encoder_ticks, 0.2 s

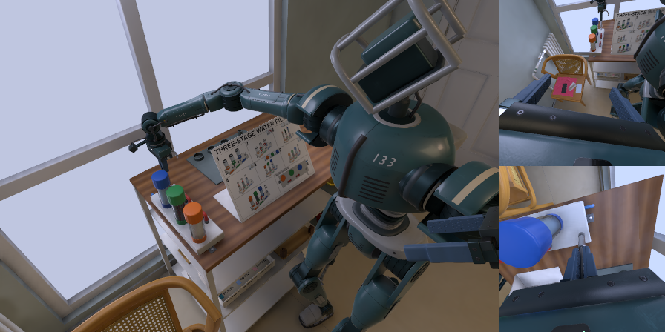R joints 86 65 -100 51 -83 79 -25, 481 -591 148, 0 0 -100, 19 -98 0, 7. L joints 90 101 -36 130 -36 77 -40, 261 248 515, 42 -68 -60, -90 -22 -38, 110. Torso joints 450. Base. Camera 602 356 882, -36 -68 -64, -87 50 -4
3028,2785,914,2633,1104,2945,1764,7,3077,3202,1638,3524,1639,2921,1589,110,450,0,0,2048

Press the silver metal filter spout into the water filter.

3018,2781,914,2628,1107,2936,1762,0,3077,3203,1638,3524,1639,2921,1588,110,450,0,0,2048
